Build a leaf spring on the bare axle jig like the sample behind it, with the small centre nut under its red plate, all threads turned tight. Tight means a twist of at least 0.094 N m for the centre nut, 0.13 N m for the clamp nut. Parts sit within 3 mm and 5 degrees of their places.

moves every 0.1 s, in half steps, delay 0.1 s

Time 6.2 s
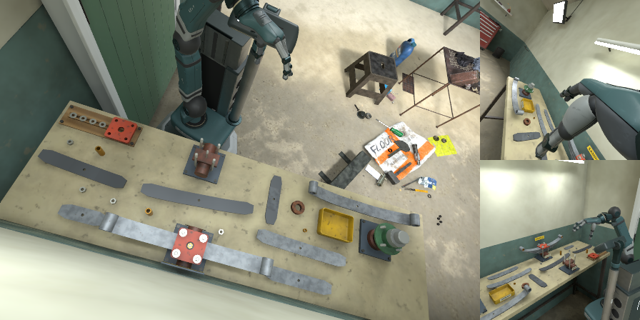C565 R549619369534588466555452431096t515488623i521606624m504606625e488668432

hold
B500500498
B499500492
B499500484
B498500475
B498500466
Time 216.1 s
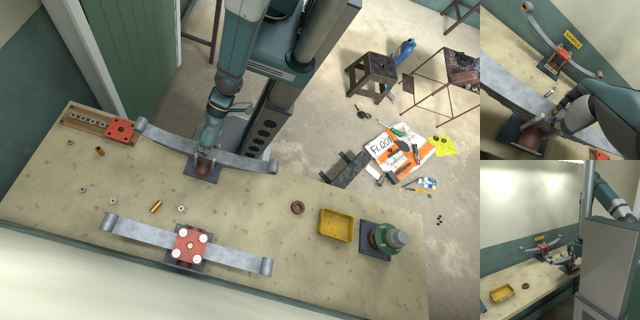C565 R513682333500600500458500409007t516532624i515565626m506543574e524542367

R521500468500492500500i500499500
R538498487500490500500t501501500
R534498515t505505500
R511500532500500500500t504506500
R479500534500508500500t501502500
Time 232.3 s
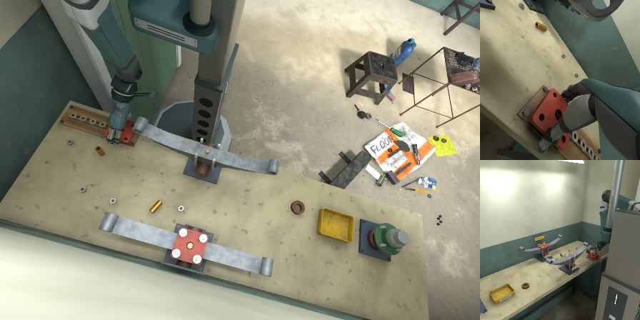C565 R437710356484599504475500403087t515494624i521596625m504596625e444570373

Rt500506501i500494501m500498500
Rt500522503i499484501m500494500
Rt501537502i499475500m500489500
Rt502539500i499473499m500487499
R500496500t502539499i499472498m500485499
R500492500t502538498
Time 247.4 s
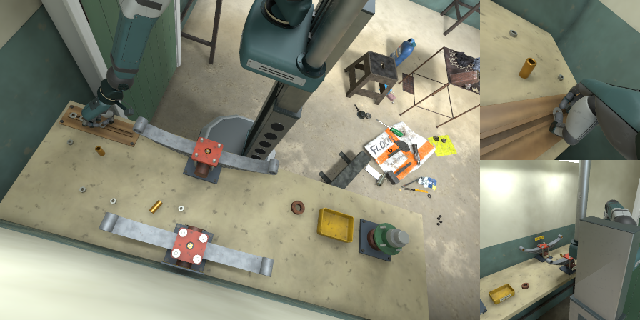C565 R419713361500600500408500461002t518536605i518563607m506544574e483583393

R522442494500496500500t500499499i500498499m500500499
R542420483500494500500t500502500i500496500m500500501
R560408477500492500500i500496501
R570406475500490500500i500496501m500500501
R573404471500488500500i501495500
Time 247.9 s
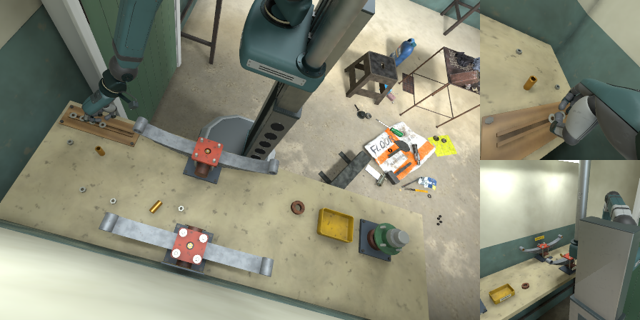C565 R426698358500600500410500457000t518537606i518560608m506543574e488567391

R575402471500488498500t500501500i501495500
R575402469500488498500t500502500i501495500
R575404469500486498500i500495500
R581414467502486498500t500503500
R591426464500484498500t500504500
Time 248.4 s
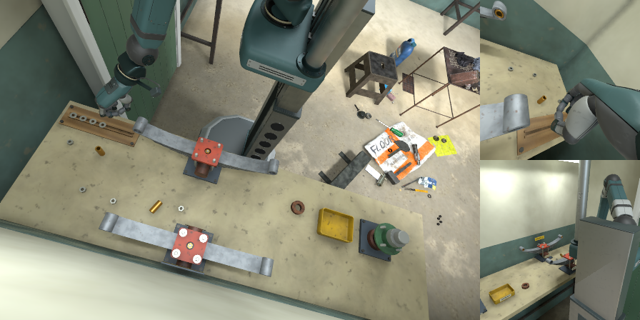C565 R445673351499600500415499448000t518539606i519553608m506543575e503542391

R603454458500480498500t500504500
R613480454500476498500t500501499i500497498m500500499
R617498452500474498500t501501498m500500497
R619504452500474498500i501497498m500500497
R619516452500474498500t500502499m500500497
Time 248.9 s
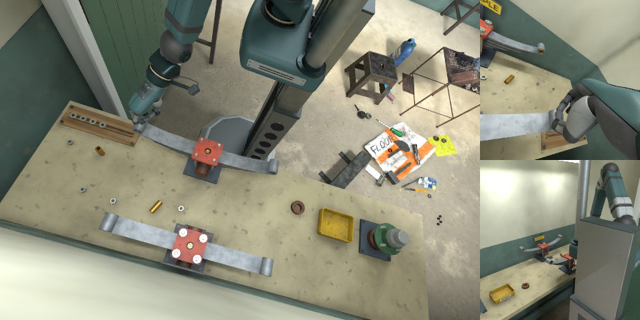C565 R471662341499600500426500433000t518540606i519552608m506543573e519530388

R617528452500472498500m500500497
R615540452500472500500m500500497
R613546454500472500500
R609544456500474498500
R601542460500474498500t500501499
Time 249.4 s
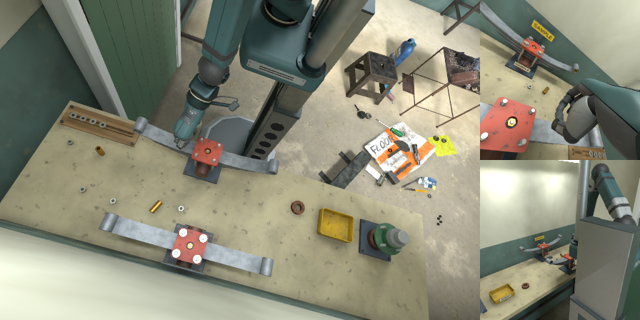C565 R500670330499600500444500417000t517540606i520551608m506544569e527533377

R577532469498480500500
R552520479498488500500
R528508490500494498500
hold
hold
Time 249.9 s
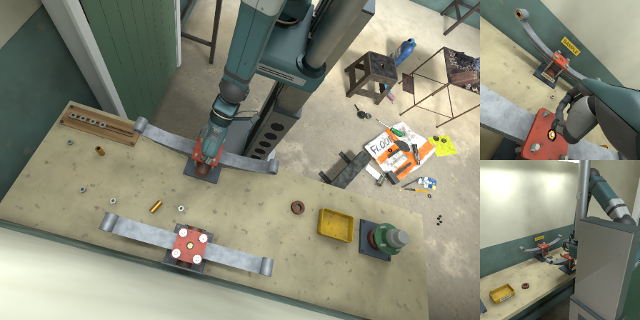C565 R516677323500600500457500410000t517540606i520551608m506544568e533538368

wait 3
R500500500
hold
hold
R486494506500504500500t500500499i500500499
R466486513500508500500t500494500i499508500m500500502
R438476525500516500500t500490499i498516500m500500505
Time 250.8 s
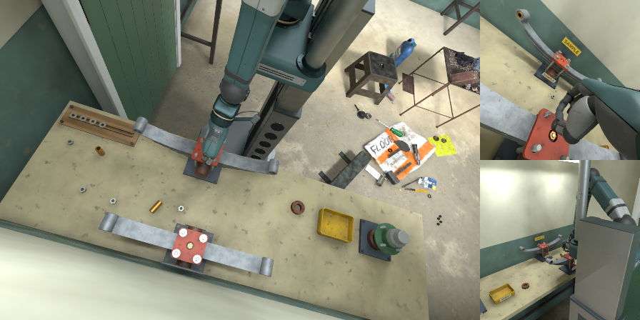C565 R516676324500600500456500410000t517539606i520551608m506544568e533538368

R417466533500522500500t500487500i498517500m500500505
R403460540500526500500t500490501m500500502
R399460542500526500500i499504500m500500502
R395462544500526502500m500500501
R393466544500526502500
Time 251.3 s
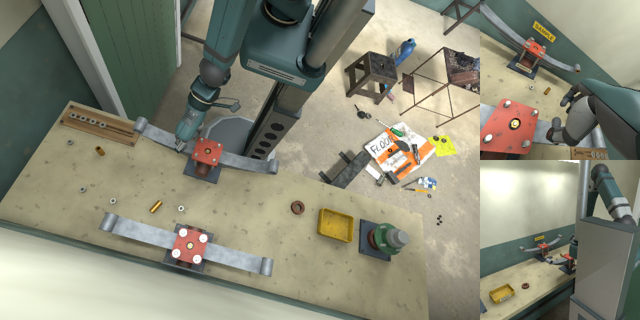C565 R496668331501600500440500420016t517525606i517570608m506543573e526532379

R391476546500526502500
R389488546500526500500
R389496548500524500500
R389502548500522500500
R393516546500522502500
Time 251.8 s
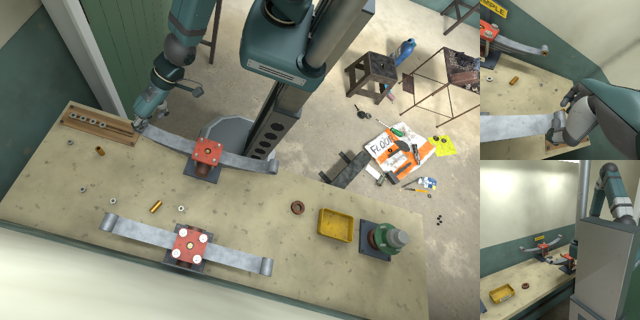C565 R468663342500600500423500436017t517525606i517570608m506543574e517531389

R399534544500520502500
R409558540500516500500
R421576535500514500500
R427586531500512502500
R429590531500512502500
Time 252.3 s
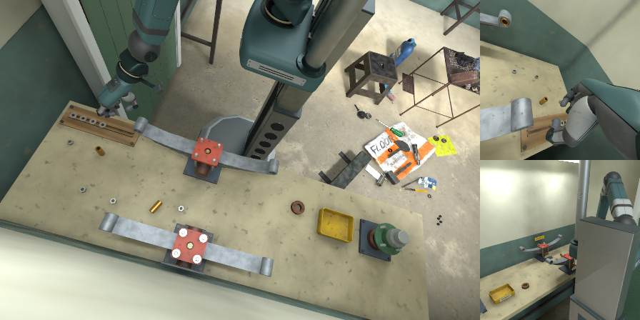C565 R444674352501600500414501449017t517525606i517570608m506543574e502543391

R431590531500510502500
R431588529500510502500
R431586529500510502500
R434582527500510502500
R450564521500508502500
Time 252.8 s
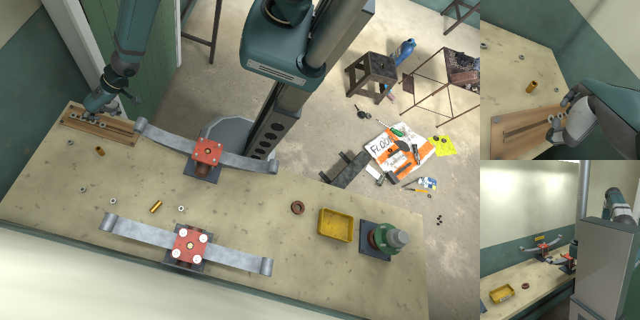C565 R426696359500600500409501458017t517525606i517570608m506543574e488566392

R468542515
R486520506500502502500
hold
hold
R500500502
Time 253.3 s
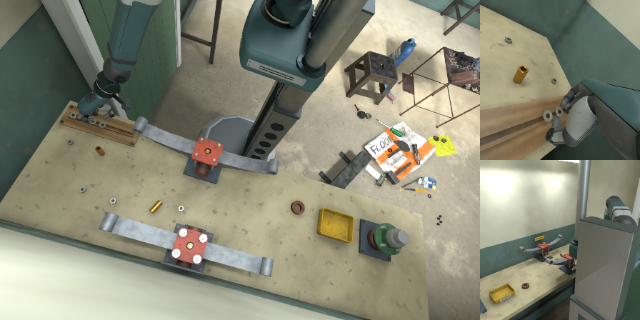C565 R418706362500600500408500461017t517525606i517570608m506543574e484577394

hold
R500500500
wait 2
R502512496
R504524492500498500500
R504530490
R504528492t500505500i500495500
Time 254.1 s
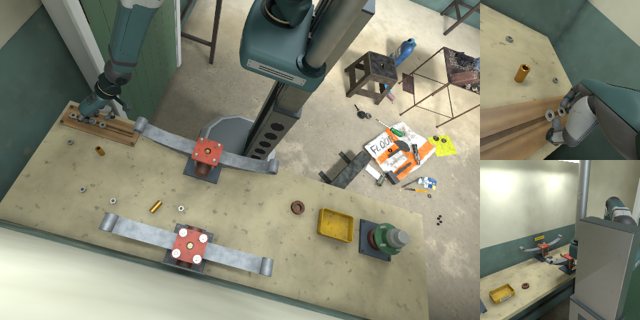C565 R419708362500600500408500461017t517525606i517570608m506543574e483579393

R502524496
R500520500i501495500
Ri501495500
Rt500501500i501495500
R502504500t500502500i500495500
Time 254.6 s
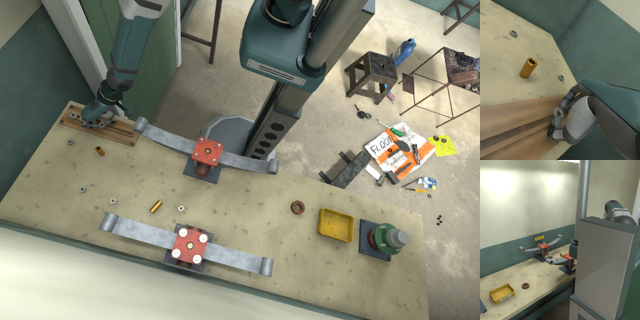C565 R419714361500600500408500461009t517529606i518563608m506543574e483584392

Rt500499499i500499499
Rt500502498i500497498m500500498
Rt501504498i501495497m500500497
R502502502i501495498m500500497
R502500502t500505499i501494498m500500497
R500498500m500500497
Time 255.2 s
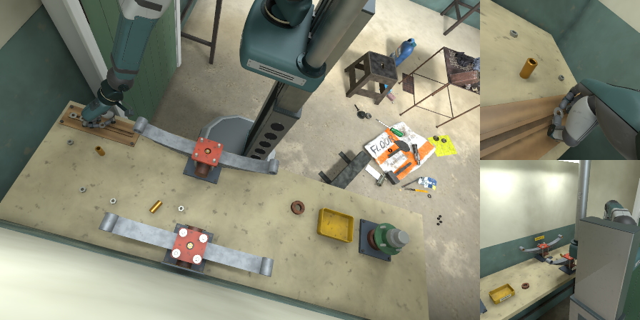C565 R419714361500600500408500461009t518530606i518563607m506543571e483584392

R500494500m500500497
R500488500
R500482502t500504497m500500497
R500482502
R500488500m500500497
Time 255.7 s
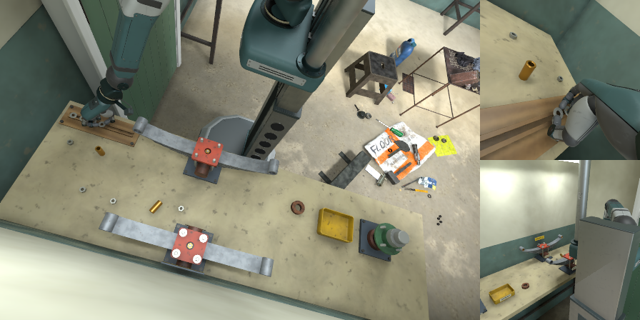C565 R419712361500600500408500460008t518530607i518563608m506544567e483582393

hold
hold
Ri501493497m500501498
hold
hold
R500484500
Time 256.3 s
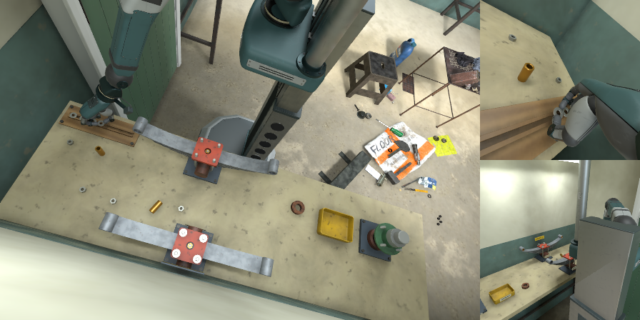C565 R419710361500600500408500460009t518530606i518563608m506544563e483581393

R506466498
R524440492500496500500
R546424483500494500500
R562412477500490500500
R572410475500490498500
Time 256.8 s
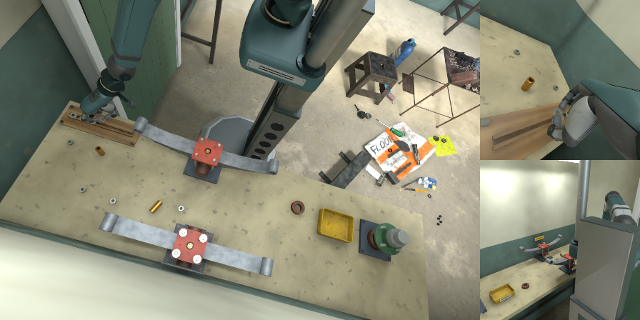C565 R425697358499600500409499458009t518530606i518563608m506545563e487569392

R575408471500488498500
R577406471500488498500
R577408471500488498500
R577410469500486498500
R585420466500484498500
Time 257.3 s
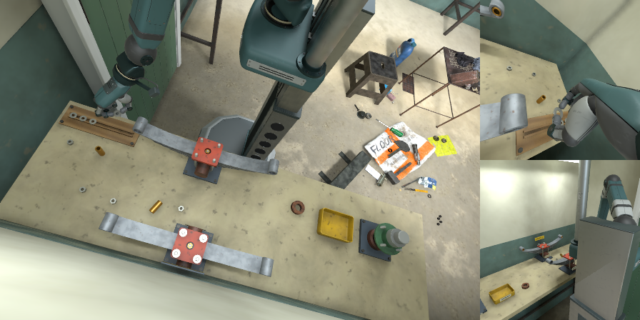C565 R444673351500600500414499449009t518530606i518563608m506545563e501545391

R593436462500482498500
R605464458500480498500
R611486454500476498500t498504498m500501500
R615500452500474498500
R617506452500474498500
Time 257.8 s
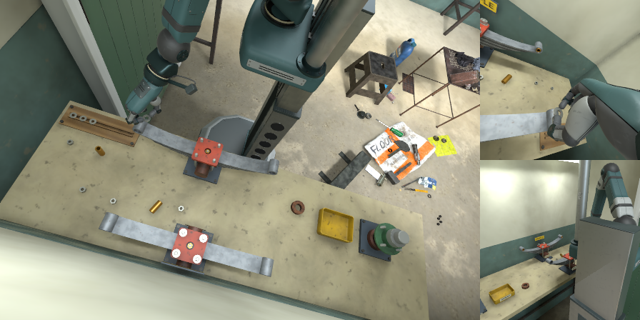C565 R469662342500600500425500434009t518530607i518563608m506545563e517531390

R615518454500474498500
R613530454500474500500
R613540454500472500500
R611544456500472498500
R605544458500474498500
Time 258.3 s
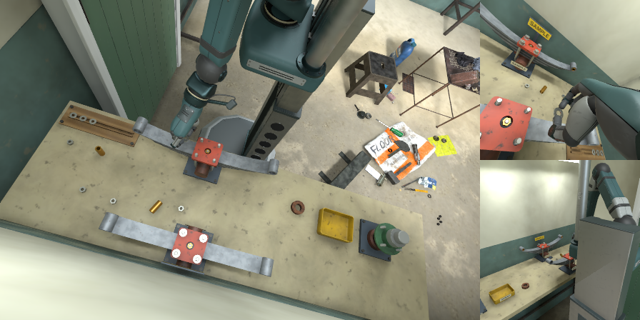C565 R497669331499600500443500418009t517530607i518563608m506545563e526532380

R597540462498476498500
R575530471498480500500
R552520481500488500500
R526508490500494498500
hold
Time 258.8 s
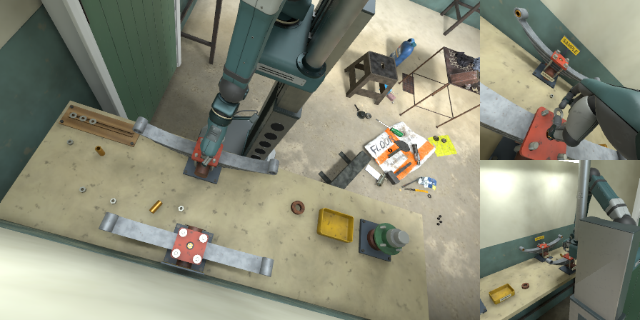C565 R516677324500600500457500410009t517530607i518563608m506545563e533538369

R504500498
hold
hold
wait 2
R506506498498498500500
R512512494
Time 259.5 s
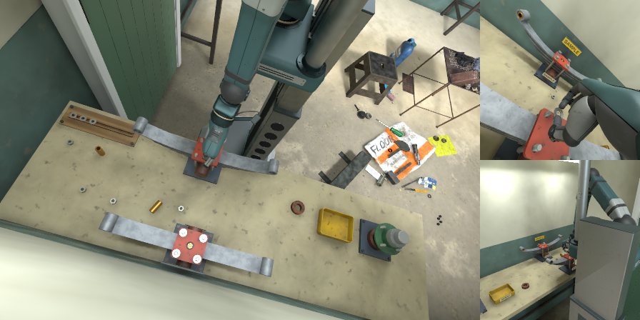C565 R517677323500600500457500410009t517530607i518563608m506545563e533538368

R512514494
R508512496
R504510498
R502510500500500500500
R502508500
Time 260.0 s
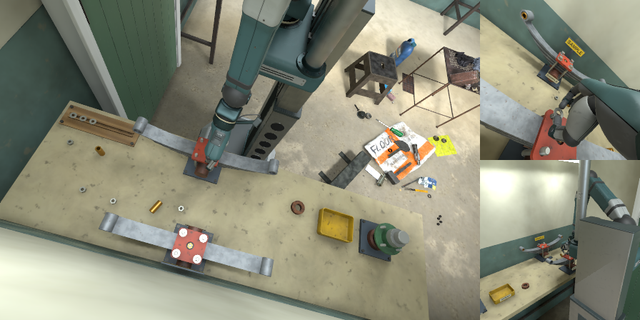C565 R519680322501600499458500409009t517530607i518563608m506545563e534541365

R500508500
R500510500
R500512502
R500514502
R500514500
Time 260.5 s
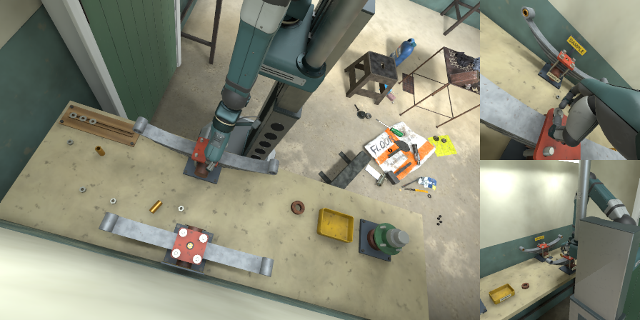C565 R519683322501600499458500409009t517530607i518563608m506545563e533543364

R500510500
hold
hold
hold
Rt500502499i501496499
Rt500501500i500499500
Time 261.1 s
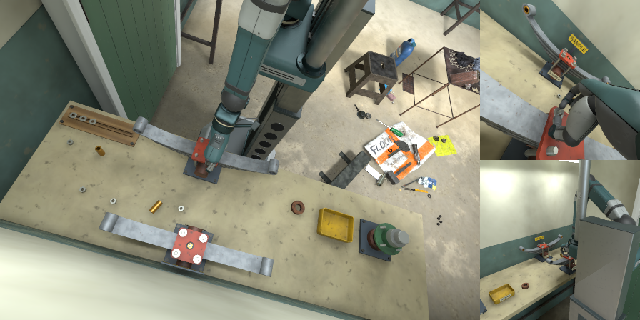C565 R519685322501600499458500409009t517530607i518563608m506545563e532545362

Rt500498500i500502500
Rt499495500i499505500
Rt500494501i499507500m500499503
Rt500497500i499504499m500499506
Ri500502499m500500506
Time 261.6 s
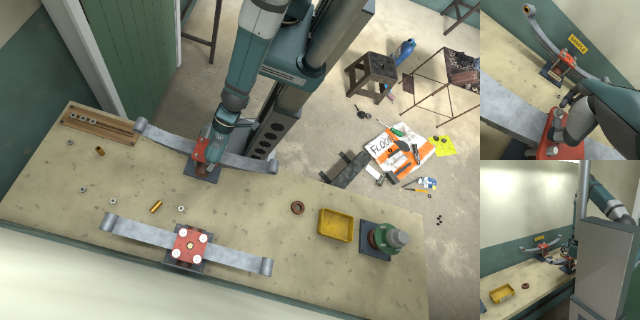C565 R519685322501600499458500409016t516526607i517567609m506545563e532545362

Rm500500506
Rm500499505
Rm500499504
R500490500
R500476500
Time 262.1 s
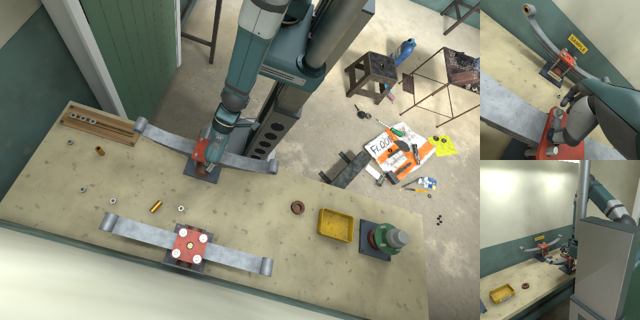C565 R519685322501600499458500409017t517525607i517569608m506544573e532545362

R482462508500504500500m500500501
R450456521500514500500
R419458533500522500500
R401466538500526500500
R395472542502526500500
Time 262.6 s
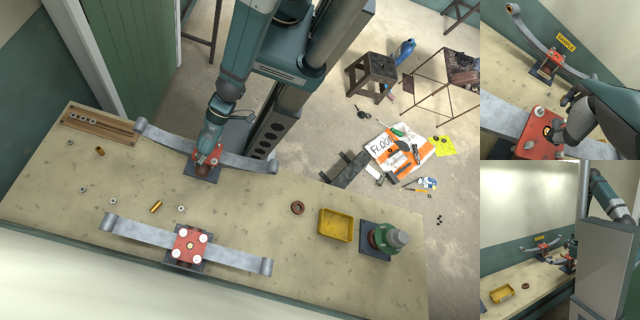C565 R510676326500600499451499413017t517525607i517569608m506544574e530537370

R393472542502526500500
R391474544500526500500
R391476544500526502500
R389484544500526502500
R389492546500524500500
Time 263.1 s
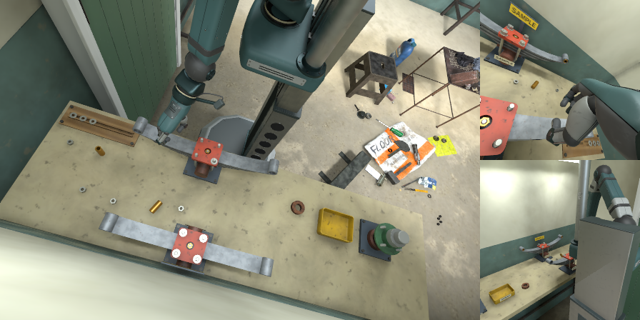C565 R484669336501600499432500427017t517525607i517569608m506544574e520534382

R389498546500524500500
R391498546500522502500
R391506546500520502500
R395520546502520500500
R399540542500518500500
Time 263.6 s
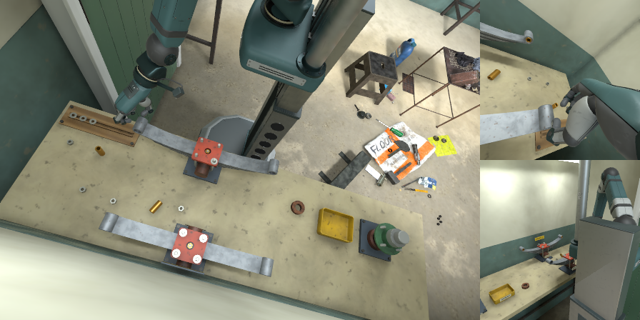C565 R456668346500600499418500443017t517525607i517569608m506544574e509537389

R409560538500514502500
R417572535500512502500
R421578535500512502500
R421578533500512502500
R421580533500512502500
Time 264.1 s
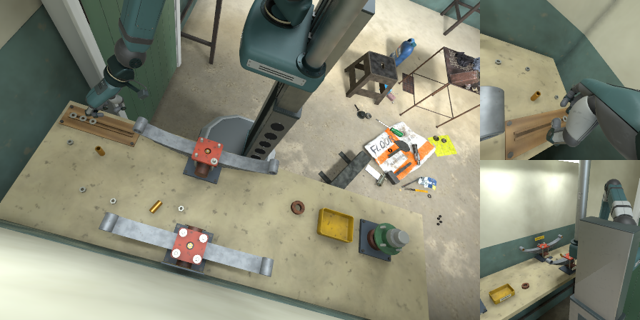C565 R433683355501600500411501454017t517525607i517569608m506544574e494553392

R423578531500512502500
R425578531500510502500
R436564527500508502500
R454546519500506502500
R474526510
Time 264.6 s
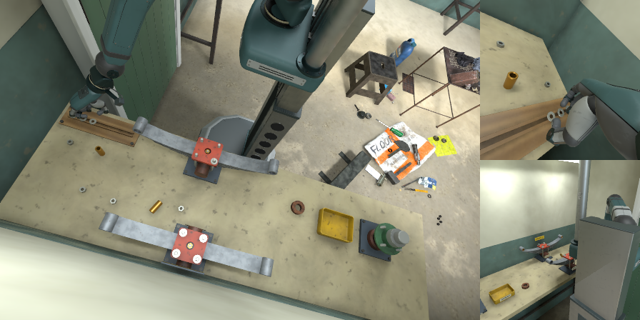C565 R413703363501600500407501463017t517525607i517569608m506544574e483576395

R490512504
R498502502
R500500502500500500500
hold
hold
R502512496
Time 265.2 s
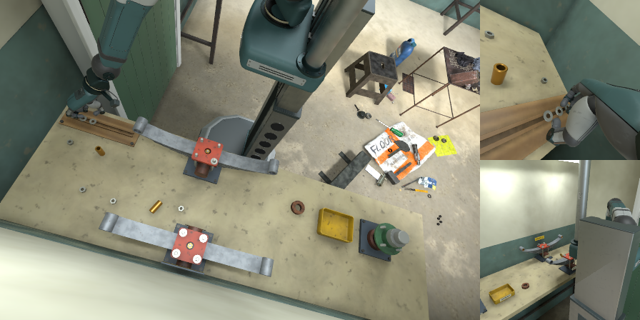C565 R410706365500600500407500464017t517525607i517569608m506544574e482581396

R502524494
R502530494
R502526496t501505500i501495500
R502524498
R502518498i501495500
